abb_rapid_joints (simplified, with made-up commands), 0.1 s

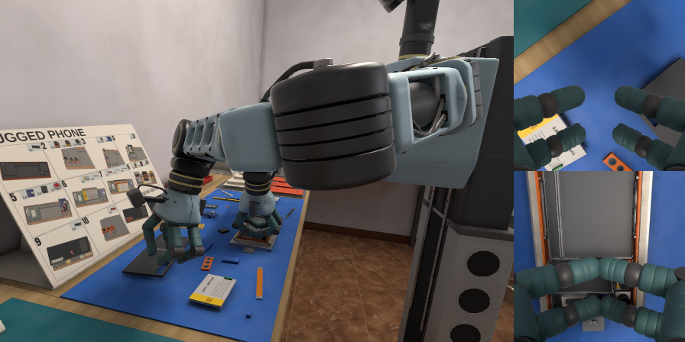R joints 76 -3 -99 84 -103 95 91, 361 52 17, -1 -25 -97, -100 2 0, 0, tips 19 -6 108, 19 5 108, -19 6 107, -19 -5 108. L joints 74 60 -88 109 -117 86 16, 478 299 54, 16 22 -96, 81 -58 0, 20, tips 19 18 109, 19 -18 109, -19 -19 109, -19 19 109. Torso joints 655. Base. Camera 238 708 326, 20 -96 -21, -97 -21 6
T_ROB_R: MoveAbsJ [75.9,-3.5,-99.4,84.2,-103.0,95.0,90.9], v10, fine, tool0;
T_ROB_R: g_MoveTo 0.0;
T_ROB_R: Set_thumb [18.6,-6.0,108.4];
T_ROB_R: Set_index [18.6,5.4,108.4];
T_ROB_R: Set_middle [-18.6,6.2,107.3];
T_ROB_R: Set_ring [-18.6,-5.5,108.1];
T_ROB_L: MoveAbsJ [74.1,60.3,-87.8,109.1,-116.5,85.6,15.8], v10, fine, tool0;
T_ROB_L: g_MoveTo 20.3;
T_ROB_L: Set_thumb [18.6,18.4,108.9];
T_ROB_L: Set_index [18.6,-18.1,108.9];
T_ROB_L: Set_middle [-18.6,-18.9,109.2];
T_ROB_L: Set_ring [-18.6,18.9,109.4];
Set_torso [654.8];
Set_base [0.0,0.0,0.0];

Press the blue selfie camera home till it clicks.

T_ROB_R: MoveAbsJ [79.5,1.7,-99.4,88.4,-103.4,94.6,77.9], v300, fine, tool0;
T_ROB_R: g_MoveTo 16.5;
T_ROB_R: Set_thumb [18.6,-18.7,109.4];
T_ROB_R: Set_index [18.6,19.9,109.4];
T_ROB_R: Set_middle [-18.6,20.7,109.2];
T_ROB_R: Set_ring [-18.6,-20.1,109.1];
T_ROB_L: MoveAbsJ [74.1,60.3,-87.8,109.3,-116.5,85.7,15.9], v10, fine, tool0;
T_ROB_L: g_MoveTo 20.0;
T_ROB_L: Set_thumb [18.6,18.4,108.8];
T_ROB_L: Set_index [18.6,-17.7,108.8];
T_ROB_L: Set_middle [-18.6,-19.4,109.6];
T_ROB_L: Set_ring [-18.6,18.6,109.3];
Set_base [0.0,-0.1,0.0];
